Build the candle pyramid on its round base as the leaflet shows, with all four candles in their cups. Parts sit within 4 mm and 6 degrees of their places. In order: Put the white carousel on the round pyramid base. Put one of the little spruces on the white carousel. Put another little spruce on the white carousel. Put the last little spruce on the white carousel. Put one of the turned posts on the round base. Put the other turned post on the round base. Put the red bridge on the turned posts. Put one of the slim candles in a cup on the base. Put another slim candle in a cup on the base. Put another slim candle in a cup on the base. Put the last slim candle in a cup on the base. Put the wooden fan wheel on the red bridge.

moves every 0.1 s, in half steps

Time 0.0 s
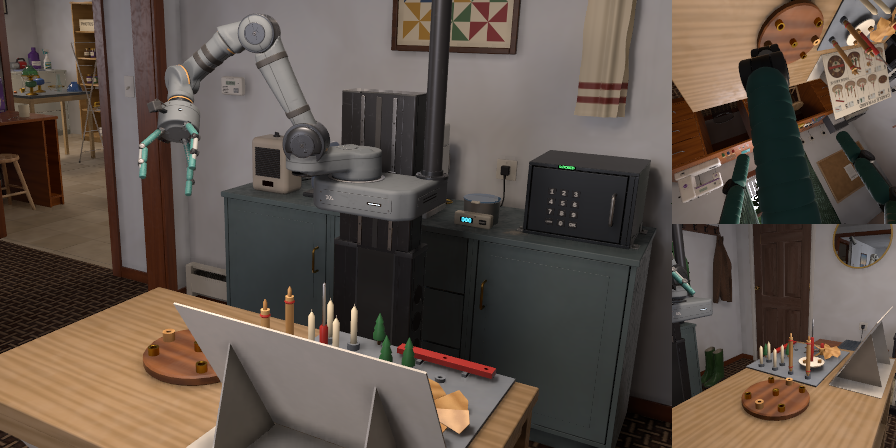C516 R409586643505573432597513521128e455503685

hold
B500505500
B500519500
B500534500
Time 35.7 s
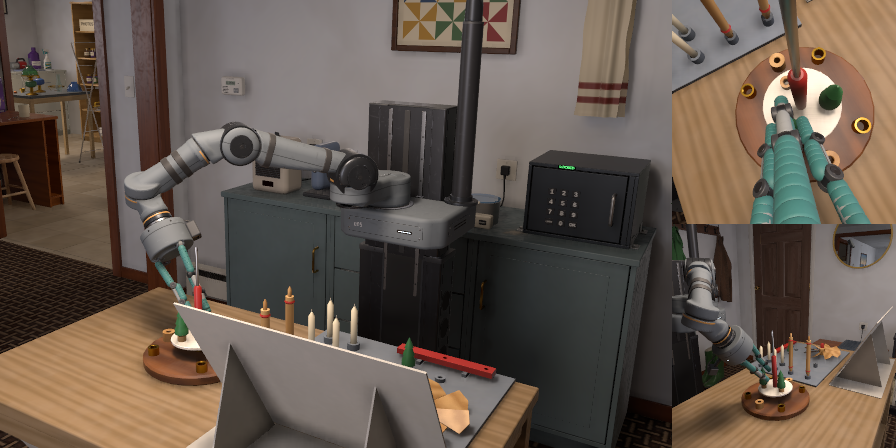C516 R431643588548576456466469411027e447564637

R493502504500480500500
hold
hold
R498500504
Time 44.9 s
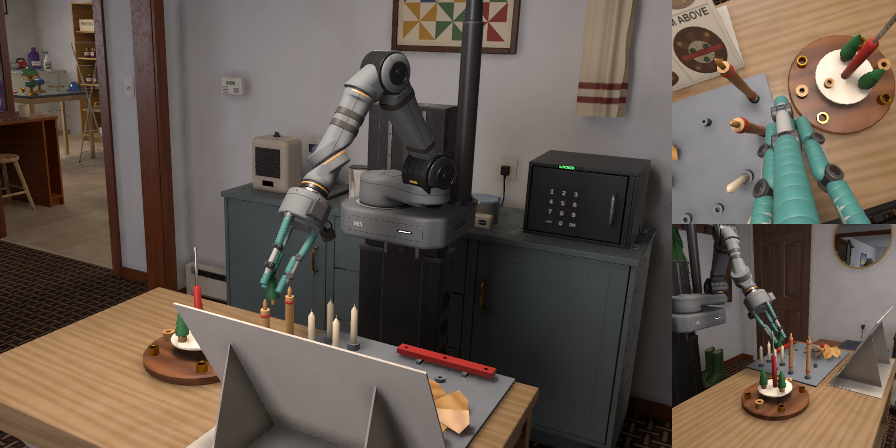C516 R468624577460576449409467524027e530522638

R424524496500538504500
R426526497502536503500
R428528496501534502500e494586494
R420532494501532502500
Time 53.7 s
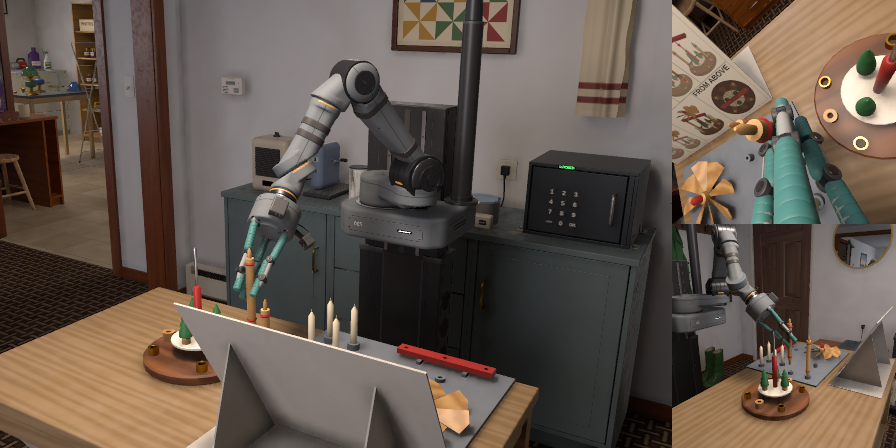C516 R457623566470568433409499540024e513527634

R433528505501520502500
R457534502501514502500
R478532502
R494520501
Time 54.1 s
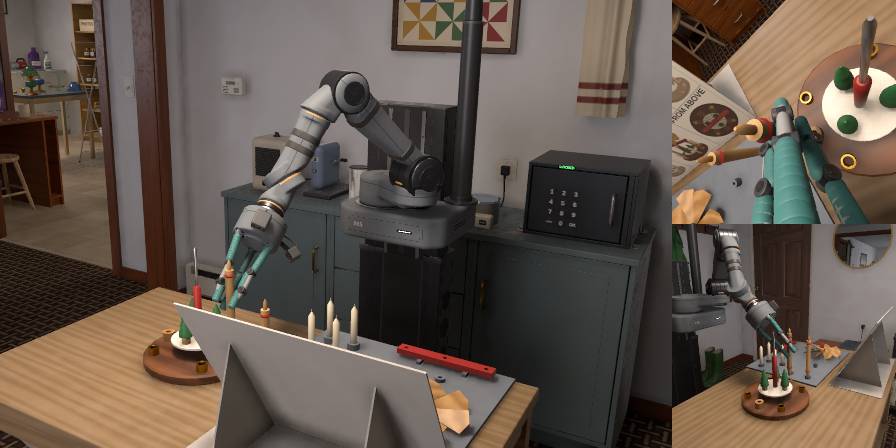C516 R449630566464568436412499547024e508532631

R498506501499502503500
R501500502
hold
R500502500502500499500
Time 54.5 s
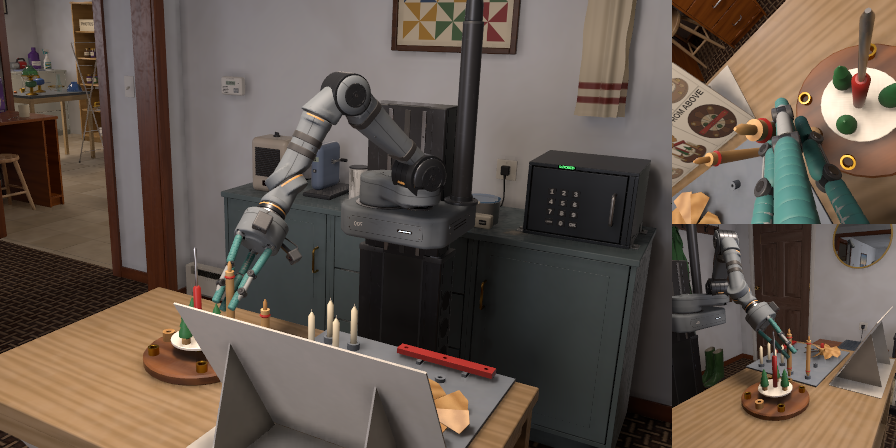C516 R449630566463567436412498548024e508533631

R501506502
R503508501502500499500e504506500
R503510501502500499500e502508499
R501510502e499508498
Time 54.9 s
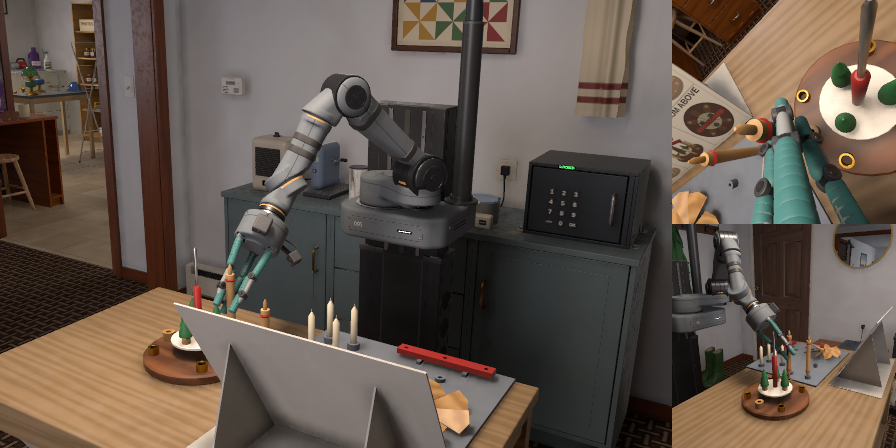C516 R449631567463568437412498548024e508534631

R500514500
R500520500
R500526500
R501530502
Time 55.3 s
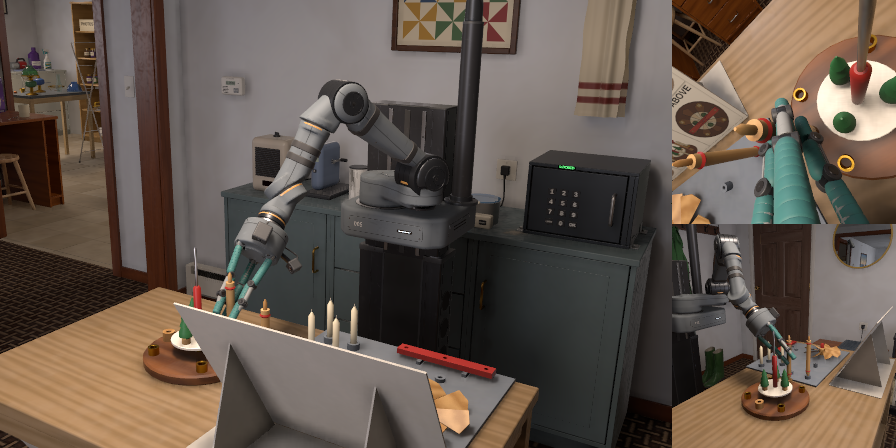C516 R449635567463568437412498548024e507538630

R500520500
hold
hold
R501500502500500500522
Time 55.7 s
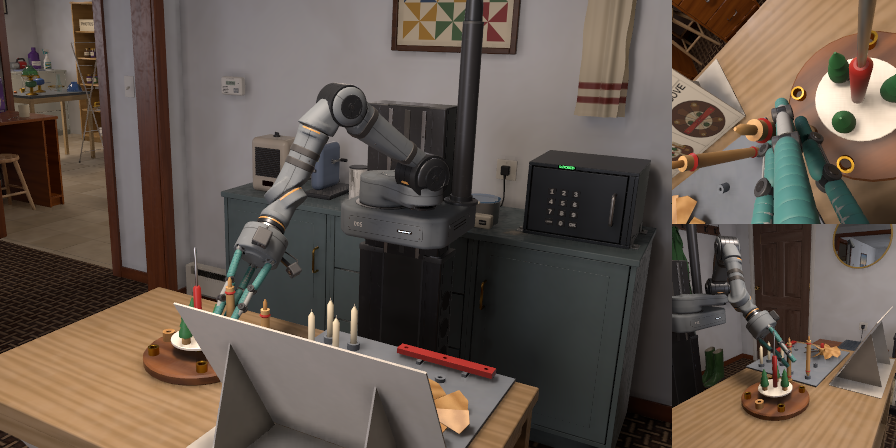C516 R449638567464568437412498548024e506539630

hold
hold
hold
hold
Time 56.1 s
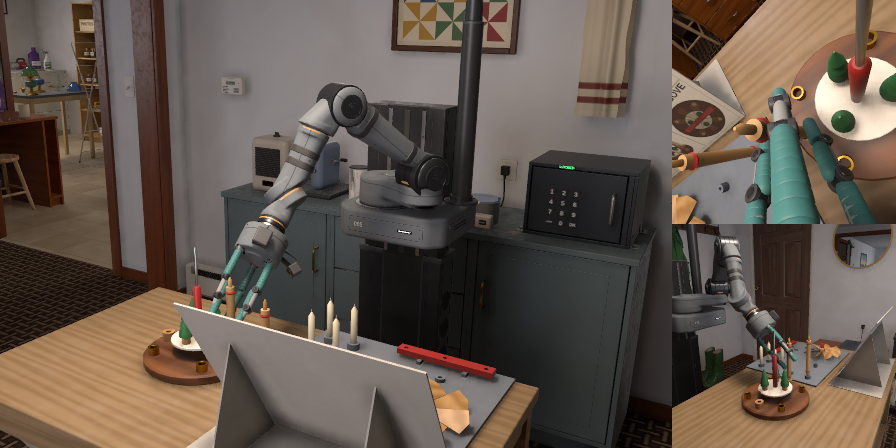C516 R449638567464568437412498548046e506539630

hold
R501498502
R508486514
R516470528
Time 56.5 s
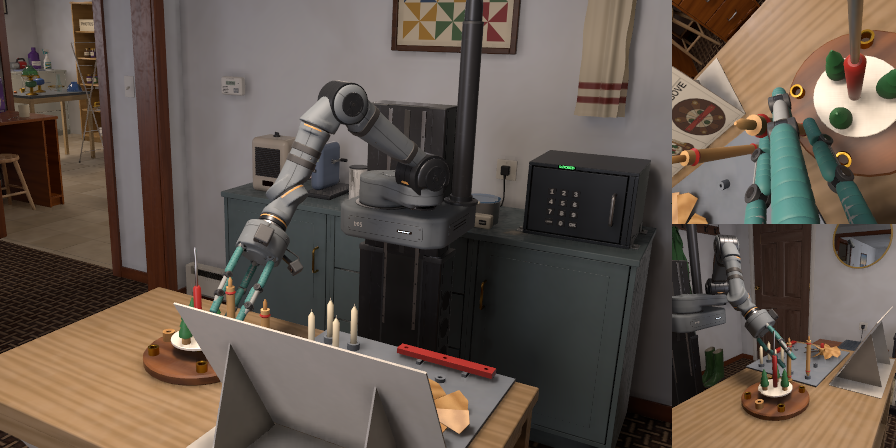C516 R450637568464568437412498548046e507538631

R521460536
R524458537500500500510
R533456532499496498500
R544458523499494498500
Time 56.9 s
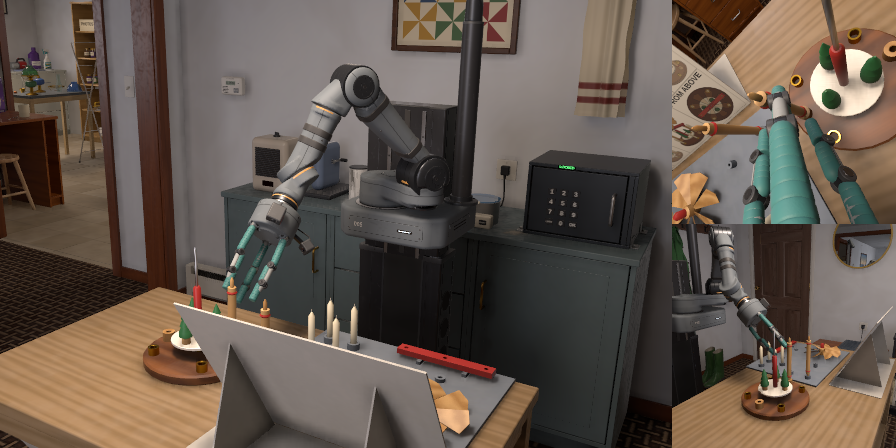C516 R456628575464568436412498548051e513529637

R561466501497490499500
R575478474496486500500
R572500448494484501500
R556518434494484501500e510526473
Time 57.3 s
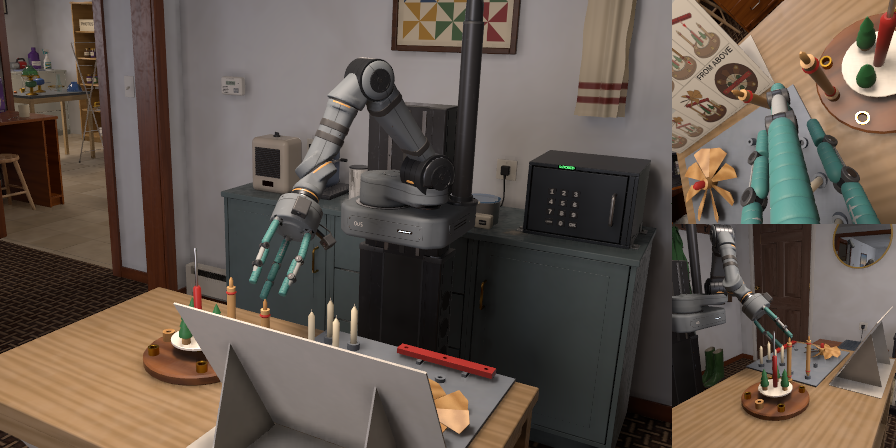C516 R471624569471565430408499538056e521526638

R531526442496488500500e497532472
R511524459497494499500e493524476
R502514480
hold
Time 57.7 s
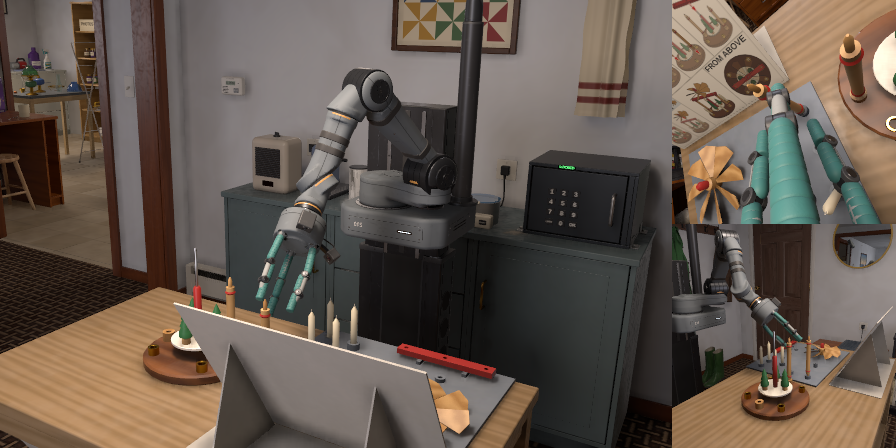C516 R474628561474564428406500534056e521531633

hold
R498500501
R496502498
R492514486
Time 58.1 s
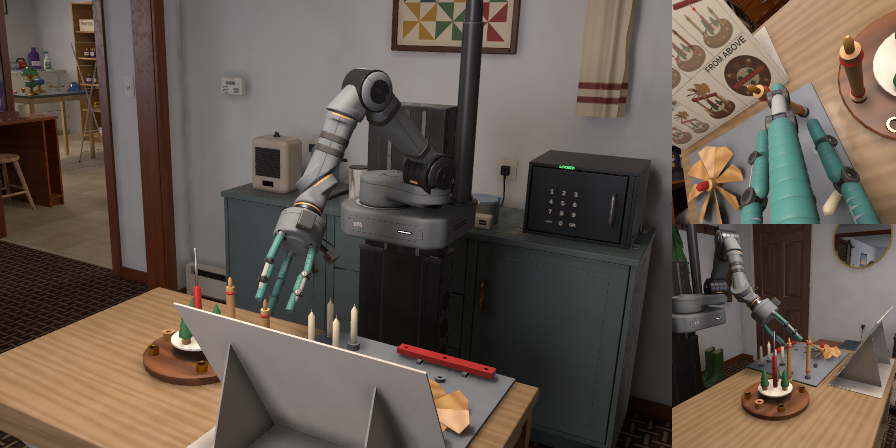C516 R473628561474564428406500534056e520531633

R488526472
R484536458
R481542453
R483540456
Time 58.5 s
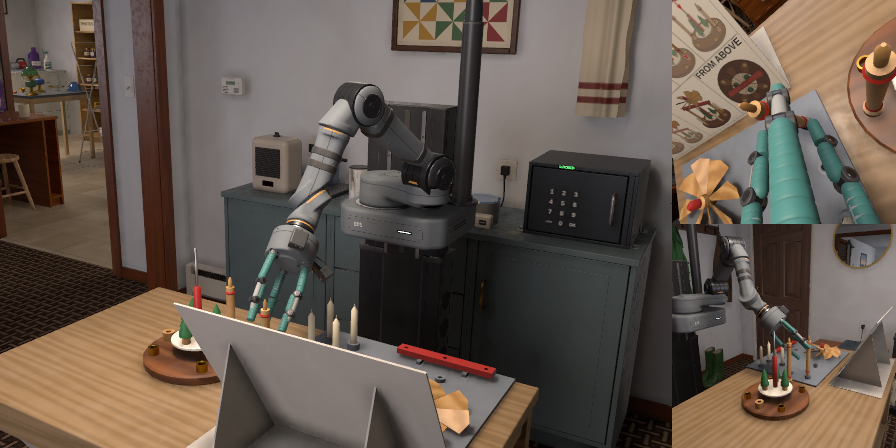C516 R470637552474564428406500534056e516538626

R488532463
R491524473
R492518479
R496510489
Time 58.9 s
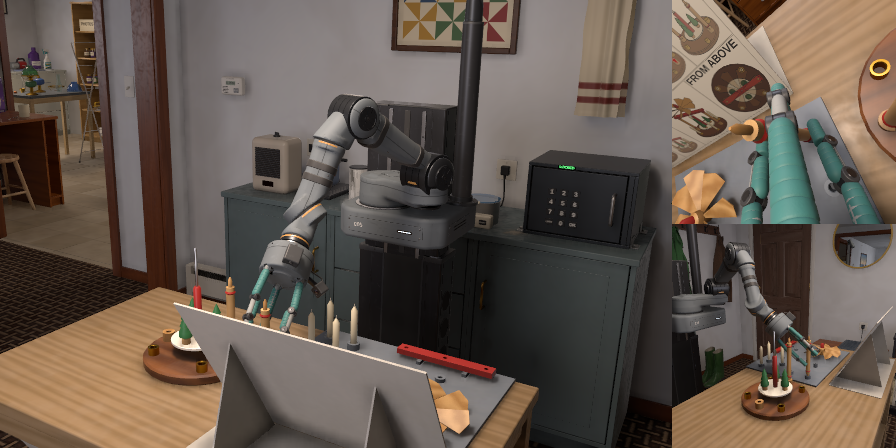C516 R468641547474564428406500534056e513545621

R498502497
hold
R500500500500498500460
R500500500500498500460
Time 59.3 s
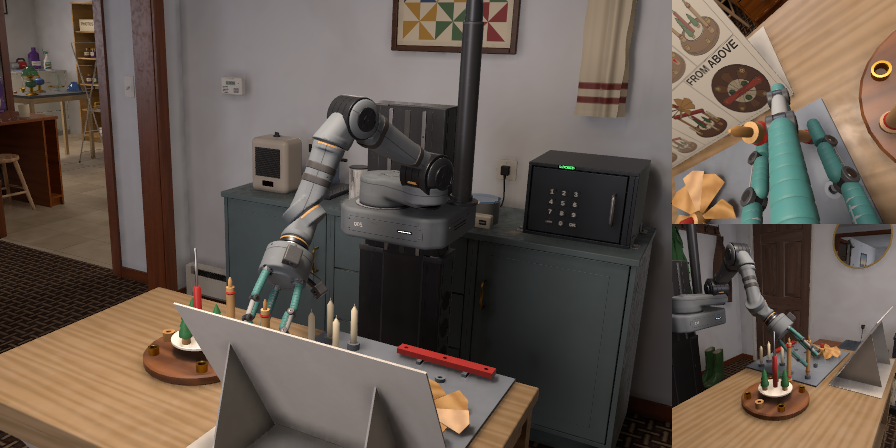C516 R468641546474564428406500534054e513545620

R500500500500500500460
R500500500500500500462
hold
hold
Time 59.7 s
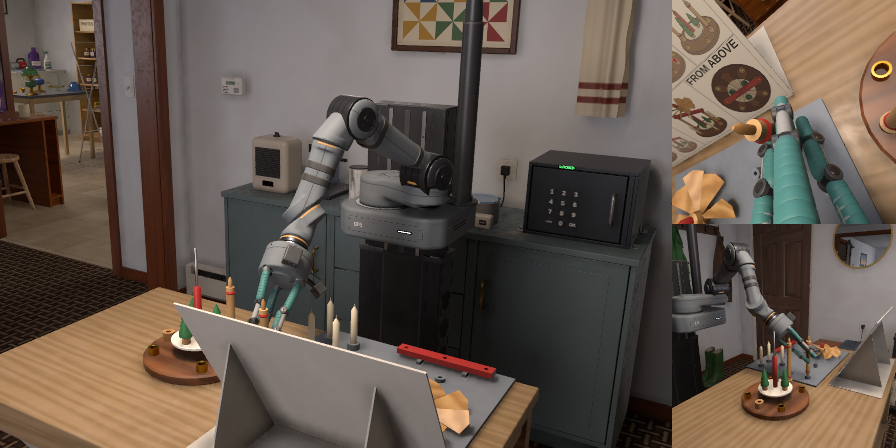C516 R468641546474564428406500533027e512545620

hold
hold
hold
R500500500
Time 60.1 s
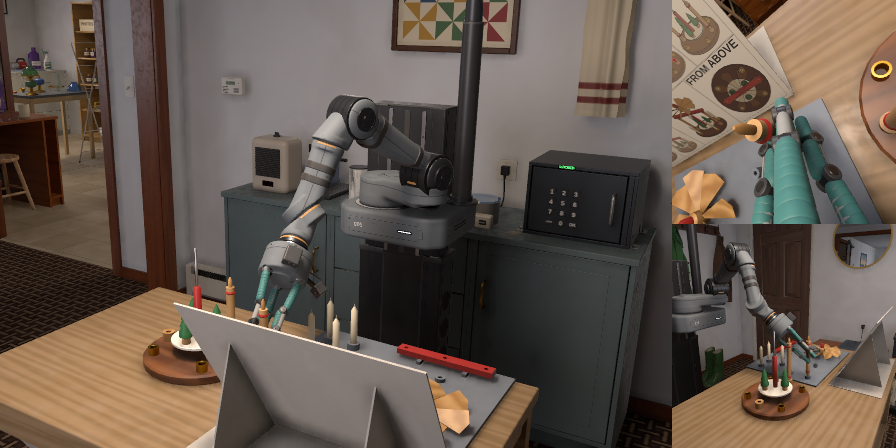C516 R468642546474564428406500533024e512545620

hold
hold
R500476500
R500450504
